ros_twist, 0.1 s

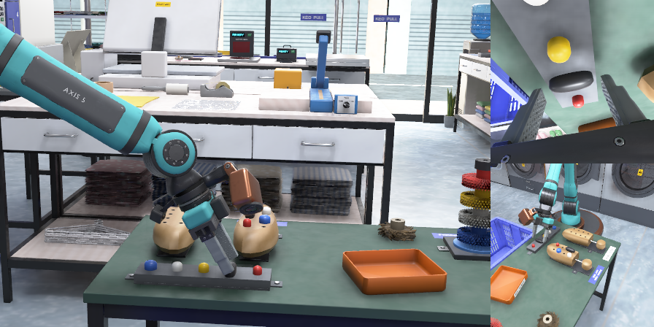R 704 145 45, 49 -2 -87, 4 100 0, 65. Camera 788 -1028 489, -5 98 -22, 100 5 2

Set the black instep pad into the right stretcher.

twist: {linear: {x: 0.000, y: 0.000, z: 0.000}, angular: {x: 0.00, y: 0.00, z: 0.00}}
gripper: {position: 0.065}
